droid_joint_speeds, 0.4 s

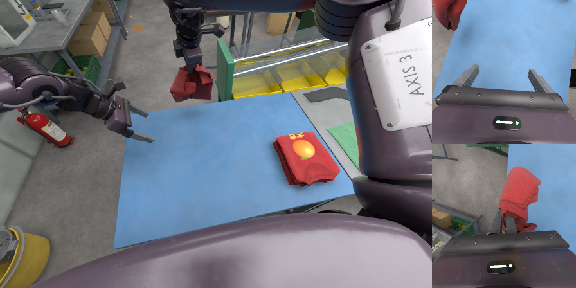R joints 122 5 -126 64 -57 23 55, 688 -41 286, 40 6 -91, -90 -14 -41, 7. L joints 115 52 -123 101 -41 29 68, 532 139 189, 9 -57 -82, -99 -15 0, 110. Torso joints 724. Base. Camera 127 -12 622, 54 -12 -83, -22 -98 0

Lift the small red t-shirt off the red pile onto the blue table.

[0.00, -0.01, 0.00, -0.01, 0.00, 0.00, 0.00, 0.93, 0.00, 0.00, 0.00, -0.01, 0.00, 0.00, 0.00, 0.00, 0.000, 0.000, 0.000, 0.000]
